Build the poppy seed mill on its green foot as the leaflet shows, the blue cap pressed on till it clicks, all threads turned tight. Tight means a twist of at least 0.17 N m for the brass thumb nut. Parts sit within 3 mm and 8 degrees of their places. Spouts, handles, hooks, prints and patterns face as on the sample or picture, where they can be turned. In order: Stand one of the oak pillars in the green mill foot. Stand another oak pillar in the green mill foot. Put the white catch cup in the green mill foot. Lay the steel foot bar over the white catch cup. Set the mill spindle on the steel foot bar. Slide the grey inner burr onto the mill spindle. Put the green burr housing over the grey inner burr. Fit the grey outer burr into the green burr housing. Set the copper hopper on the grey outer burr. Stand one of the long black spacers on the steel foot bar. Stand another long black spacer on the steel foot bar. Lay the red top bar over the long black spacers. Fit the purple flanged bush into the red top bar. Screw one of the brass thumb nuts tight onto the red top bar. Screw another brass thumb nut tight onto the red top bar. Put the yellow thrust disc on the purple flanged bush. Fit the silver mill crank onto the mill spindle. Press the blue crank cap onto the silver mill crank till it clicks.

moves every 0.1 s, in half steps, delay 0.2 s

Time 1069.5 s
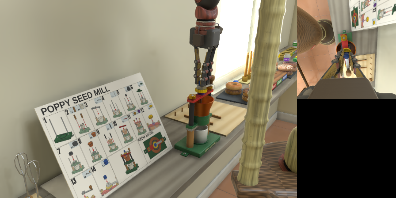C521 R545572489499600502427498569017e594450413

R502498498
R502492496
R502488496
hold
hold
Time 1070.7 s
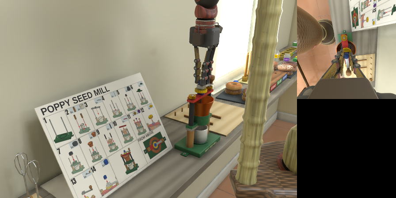C521 R545571489500600501427499569017e595450412

hold
hold
hold
hold
hold
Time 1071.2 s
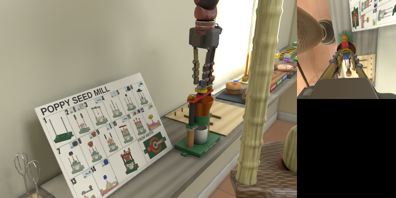C521 R544572489500600501427499569028e594450412

R504490498
R504478496500500500540
R508452492500500500540
R515430487500500500540
R527414478500500500540
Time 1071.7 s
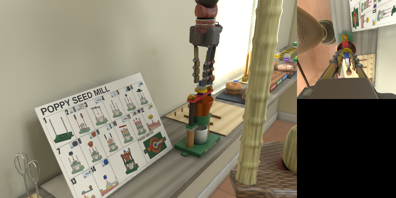C521 R545568488500600501427499569028e596449410

R536414470500500500540
R538426468500500500540
R532446474500500500540
R519470483498500498540
R508488494498500498540
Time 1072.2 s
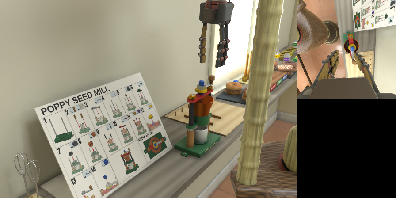C521 R552549482499600502427498569065e605447396

R502498500500500500540
R502498498500500500540
R502496494500500500540
R502496496500500500540
R502498498500500500540
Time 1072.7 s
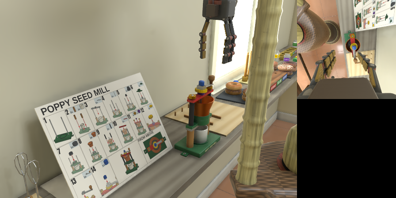C521 R553548482500600501427499569087e605447396

R502498498500500500536
hold
hold
hold
hold
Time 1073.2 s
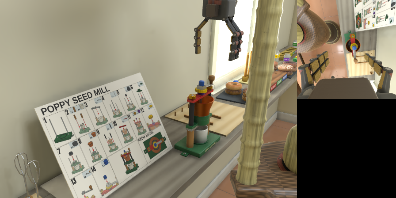C521 R553548482500600501427499569130e605447396

hold
hold
hold
hold
hold
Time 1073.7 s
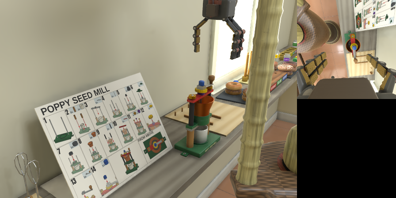C521 R553548482500600501427499569132e605447396

hold
hold
hold
hold
hold
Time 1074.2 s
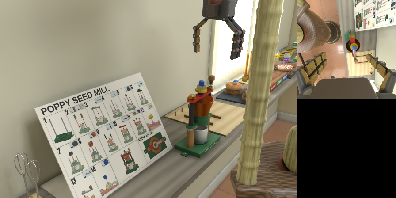C521 R553548482500600501427499569132e605447396

done
